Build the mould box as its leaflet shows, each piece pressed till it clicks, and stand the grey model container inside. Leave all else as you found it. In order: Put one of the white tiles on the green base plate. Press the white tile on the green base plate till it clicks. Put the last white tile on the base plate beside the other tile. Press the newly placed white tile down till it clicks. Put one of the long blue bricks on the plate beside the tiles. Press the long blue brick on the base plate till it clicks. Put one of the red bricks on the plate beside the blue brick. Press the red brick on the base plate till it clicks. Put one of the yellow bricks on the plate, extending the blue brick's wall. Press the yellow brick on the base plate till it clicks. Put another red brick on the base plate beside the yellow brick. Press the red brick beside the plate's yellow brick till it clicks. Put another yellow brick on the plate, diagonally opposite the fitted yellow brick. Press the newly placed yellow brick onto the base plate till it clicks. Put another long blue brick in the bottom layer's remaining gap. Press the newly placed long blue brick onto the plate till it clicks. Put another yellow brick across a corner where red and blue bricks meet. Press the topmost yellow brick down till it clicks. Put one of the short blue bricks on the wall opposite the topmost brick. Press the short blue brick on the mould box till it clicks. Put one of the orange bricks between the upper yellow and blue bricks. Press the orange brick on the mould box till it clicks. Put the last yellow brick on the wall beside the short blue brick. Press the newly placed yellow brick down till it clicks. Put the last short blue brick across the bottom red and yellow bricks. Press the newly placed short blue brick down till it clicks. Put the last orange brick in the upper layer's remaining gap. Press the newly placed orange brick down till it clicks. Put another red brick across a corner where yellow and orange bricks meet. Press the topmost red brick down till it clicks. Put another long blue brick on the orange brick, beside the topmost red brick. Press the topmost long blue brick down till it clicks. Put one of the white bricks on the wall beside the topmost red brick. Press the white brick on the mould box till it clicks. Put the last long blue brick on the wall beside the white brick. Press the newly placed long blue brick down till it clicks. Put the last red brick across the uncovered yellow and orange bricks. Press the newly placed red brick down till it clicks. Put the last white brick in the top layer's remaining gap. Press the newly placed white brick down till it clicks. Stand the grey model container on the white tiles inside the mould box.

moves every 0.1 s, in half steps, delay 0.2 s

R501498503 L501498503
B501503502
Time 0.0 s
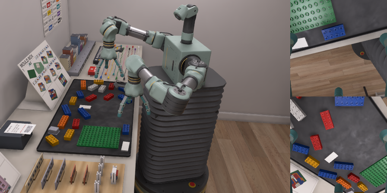C529 R460660606500600500525500403142t500418647i571541647m429541647e459612675 L497678540500600500475500597142t500582647i571459647m429459647e540631486

B504511508
R503498499 L503498499 B508522515
B511534522
B514543528
B517551534
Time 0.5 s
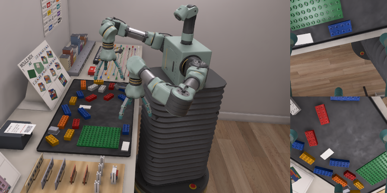C529 R459660593500600499528499404142t500418647i571541647m429541647e457612661 L499678529500600499471501596142t500582647i571459647m429459647e545631476

B519557538
B519561541
B519563542
L504496502 B520563542
B519560540
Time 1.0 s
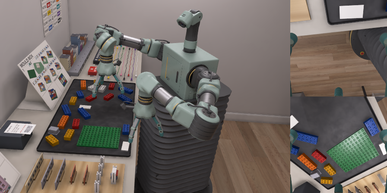C529 R465661544500600500542500409142t500418647i571541647m429541647e452612613 L513678487500600500458500591142t500582647i571459647m429459647e566631441

B517555537
B515548532
B513539526
B510529520
B507519513
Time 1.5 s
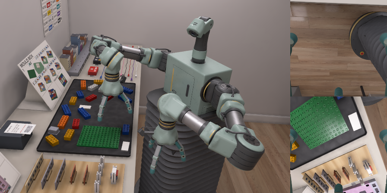C529 R476660501500600501553500415142t500418647i571541647m429541647e454612569 L532678450500600500447499585142t500582647i571459647m429459647e588631413

hold
hold
hold
hold
hold
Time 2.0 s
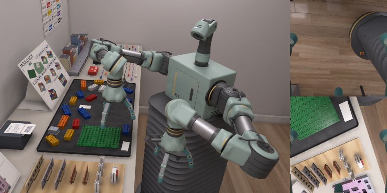C529 R478660496500600500555500417142t500418647i571541647m429541647e455612561 L534678446500600500445500583142t500582647i571459647m429459647e592631408

hold
hold
hold
hold
hold
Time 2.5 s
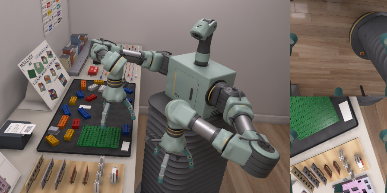C529 R478661495500600500555500417142t500418647i571541647m429541647e455612560 L535678445500600500445500583142t500582647i571459647m429459647e593631408

hold
hold
R496484512500498500500t500508500i493496500m507496500
R488472527500494500500t500512500i490494500m510494500
R467472566500486500500t500511500i490494500m510494500
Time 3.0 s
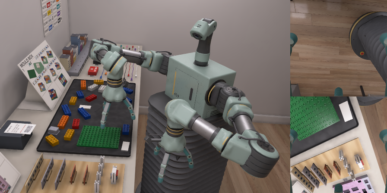C529 R478660495500600500555500417142t500420647i569540647m431540647e455611561 L535678445500600500445500583142t500582647i571459647m429459647e593631408

R448482604500478500500t500509499i491495499m509495499
R430492633500468500500t500506500i491495500m509495500
R425496646500462500500t500505500i491495500m509495500
R422498651500458500500t500505500i490494500m510494500
R422498651500454500500t500507500i490494500m510494500
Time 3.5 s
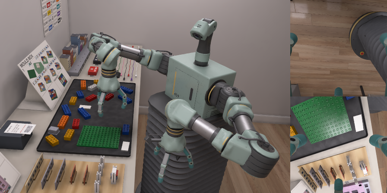C529 R467657514500600500568500427110t500435647i554531647m446531647e451609582 L535678445500600500445500583142t500582647i571459647m429459647e593631408

R422498651500452500500t500508500i490494500m510494500
R422498651500450500500t500508500i490494500m510494500
R422498651502450501500t500508500i490494500m510494500
R422498651502450501500t500508500i490494500m510494500
R422498651502450501500t500509500i495497500m505497500
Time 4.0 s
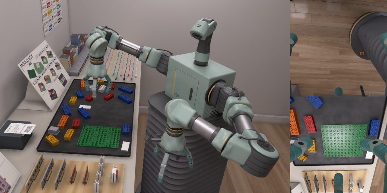C529 R451657545500600499588500453080t500446647i539522647m461522647e454610614 L535678445500600500445500583142t500582647i571459647m429459647e593631408

R422500651502452501500t500511500i495497500m505497500
R425506650500456500500t500512500i496498500m504498500
R428520645502460501500t500501500i498499500m502499500
R437556623502466501500t500507499i488493497m512493497
R450598598502474501500t500504500i499500500m501499500
